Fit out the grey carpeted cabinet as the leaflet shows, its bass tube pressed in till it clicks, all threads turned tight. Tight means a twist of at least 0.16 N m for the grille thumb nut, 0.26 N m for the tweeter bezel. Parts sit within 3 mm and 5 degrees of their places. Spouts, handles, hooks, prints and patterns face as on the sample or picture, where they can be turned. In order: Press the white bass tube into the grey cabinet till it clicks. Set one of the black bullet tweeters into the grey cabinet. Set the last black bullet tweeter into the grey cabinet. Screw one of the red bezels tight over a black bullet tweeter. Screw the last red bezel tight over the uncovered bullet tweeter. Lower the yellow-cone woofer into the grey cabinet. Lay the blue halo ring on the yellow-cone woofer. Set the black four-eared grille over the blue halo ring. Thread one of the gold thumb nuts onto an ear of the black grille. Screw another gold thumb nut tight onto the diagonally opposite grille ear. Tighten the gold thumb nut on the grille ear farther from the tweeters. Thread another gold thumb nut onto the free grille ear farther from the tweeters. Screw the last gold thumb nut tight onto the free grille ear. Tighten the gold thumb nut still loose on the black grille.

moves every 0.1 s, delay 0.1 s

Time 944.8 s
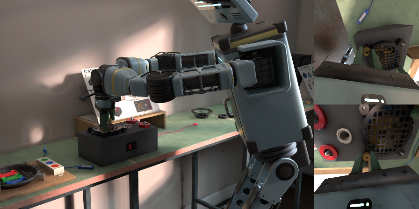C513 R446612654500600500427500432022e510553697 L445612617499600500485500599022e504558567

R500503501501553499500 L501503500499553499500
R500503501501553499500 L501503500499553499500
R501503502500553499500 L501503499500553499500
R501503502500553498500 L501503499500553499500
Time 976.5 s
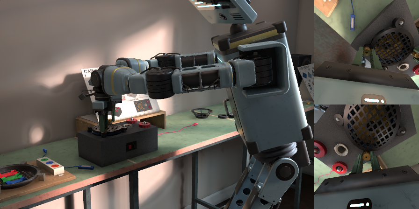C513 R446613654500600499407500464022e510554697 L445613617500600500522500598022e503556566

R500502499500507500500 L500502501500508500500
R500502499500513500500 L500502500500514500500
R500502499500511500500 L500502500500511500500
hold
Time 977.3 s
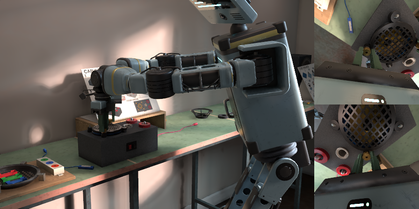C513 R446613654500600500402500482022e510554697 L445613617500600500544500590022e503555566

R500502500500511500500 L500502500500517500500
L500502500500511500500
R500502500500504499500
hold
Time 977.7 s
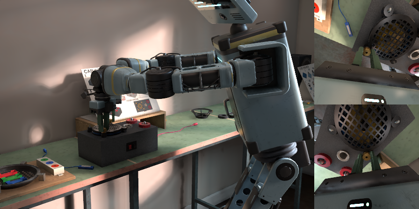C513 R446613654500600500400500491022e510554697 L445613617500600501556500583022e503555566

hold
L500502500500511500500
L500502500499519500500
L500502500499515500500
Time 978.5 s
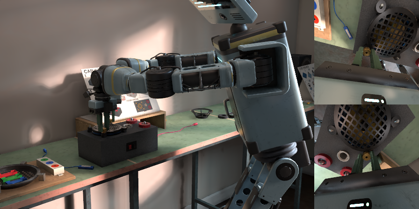C513 R446613654500600500400500492022e510554697 L445613617500600500570500571022e503555566

R500501500500501500523 L500501500500501500523
R500501500500500501500 L500501500500500500500
hold
R500497500
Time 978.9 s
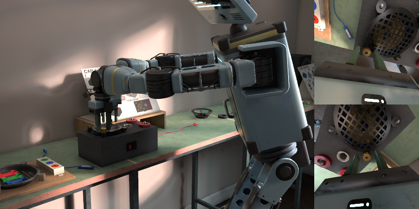C513 R446613654499600500400499491045e510554698 L445613617500600501570500572045e503555566

R500490500500497500500
R502482501500491500500
R507481506500478500500
R513484511500466500500 L501498500
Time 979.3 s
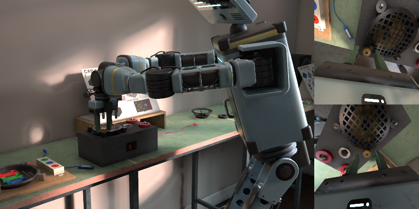C513 R447607655499600500403499475045e510551701 L445613617499600501570500571045e503555566

R517488516500460500500 L502488501500502500500
R520492518500458500500 L507478502500505500500
R521496518500459501500 L522478504500512500500
R520499516500462501500 L538485506499520499500
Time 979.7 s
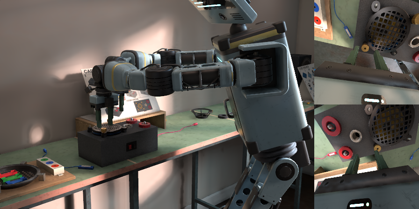C513 R455604662499600499434499425045e513550715 L449606618499600501576500565045e503552562

R520500516500462500500 L550492508500525499500
R521500518501459500500 L557497510500527499500
R523501520501457500500 L554501509500524499500
R524501521500456500500 L542502507500519499500
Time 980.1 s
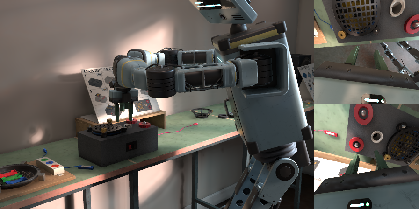C513 R464604669499600500488500401045e517550727 L472604622500600500594500533045e504552552

R524501521500456500500 L526502504500512499500
R524501521500456500500 L511502502
R524502521501457500500
R524502520501458500500
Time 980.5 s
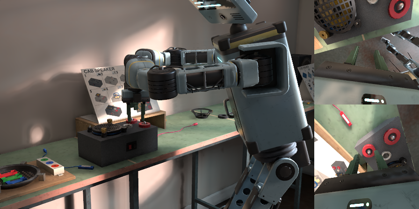C513 R475604679499600500551501414045e524550740 L478604623500600500597500523045e505553550

R521501517501464499500
R515501513500473499500e511496515
R509501508500484500500
R504500503500493500500
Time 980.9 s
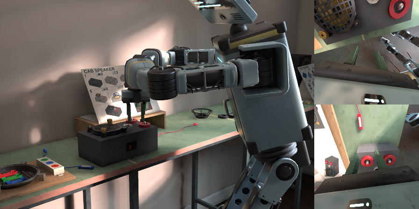C513 R482605684499600500581501442045e529549747 L478604623501600500597499523045e504553550

hold
R499500500
hold
B500499497
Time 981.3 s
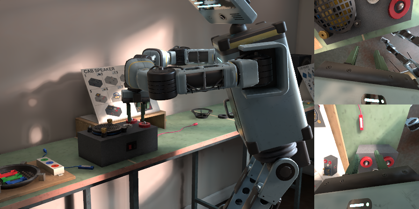C513 R482605685499600500582501443045e529549747 L478604623500600500597500523045e504553550

B501495490
B502490478
B502485466
B502480455
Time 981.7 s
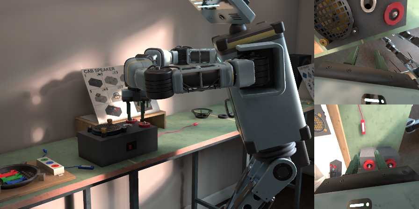C513 R485605695499600500579501438045e536549754 L478604633501600500598499517045e500553560

B503475446
B504471438
B504468431
B503466427
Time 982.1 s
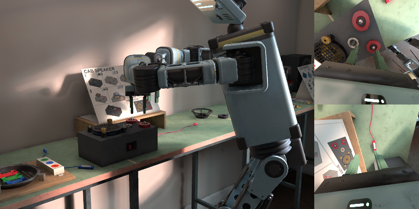C513 R498605727499600500566501425045e559549776 L480604667501600500600499499045e488553591

B503465423
B503464421
B504465421
B504466424
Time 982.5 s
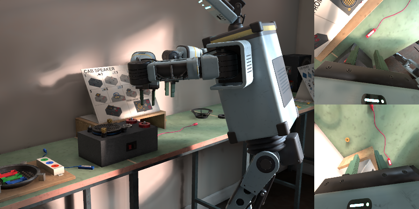C513 R524605763499600500547501412045e594549796 L492604709501600500597499476045e483553633

B504467427
B503469433
B503473440
B502477449
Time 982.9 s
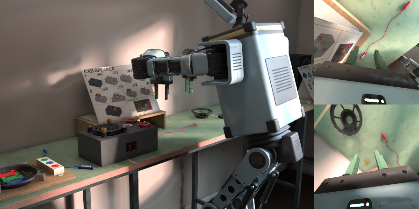C513 R552605789499600500528500404045e628549807 L511604743500600499590499457045e486553670

B502481458
B502486469
B502492481
B501497492
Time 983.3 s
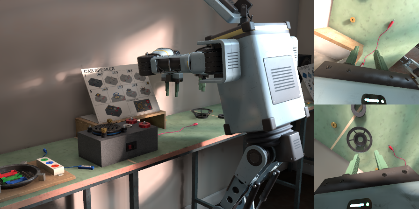C513 R568605799499600500519500402045e645549810 L522604757500600499586500448045e490553687

hold
hold
hold
hold
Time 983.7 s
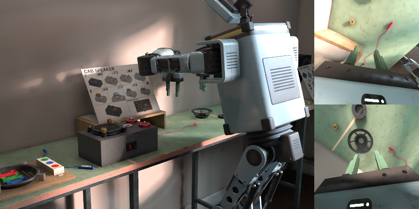C513 R568605798499600500519501402045e645549810 L522604757500600500586500448045e490553687

hold
hold
hold
R504506508500503500500 L497509507500497500500
R510514519500507500500 L493520515500493500500
